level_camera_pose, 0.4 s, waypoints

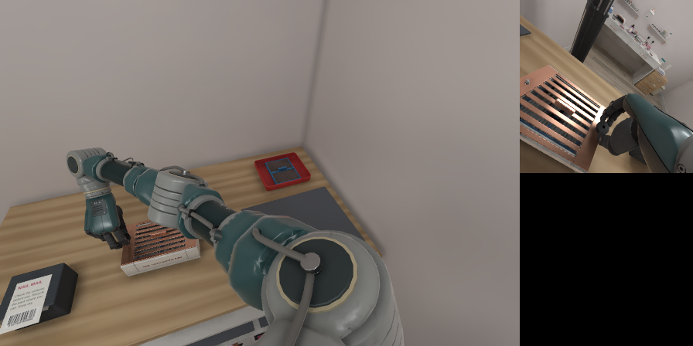R -381 595 360, 2 100 0, 32 -1 -95, 18, tips 15 31 124, 24 65 125, 6 63 125, -10 43 55, -22 42 51. Base. Head -64 44. Camera 692, 0 69 72, 100 0 0
R405649340502600500532499405018t500500500i500500500m500500500r500500500l500500500 B500500500 E500500

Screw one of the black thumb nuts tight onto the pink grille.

R405652340502600500532500405003t502515495i499492498m500494498l501499501
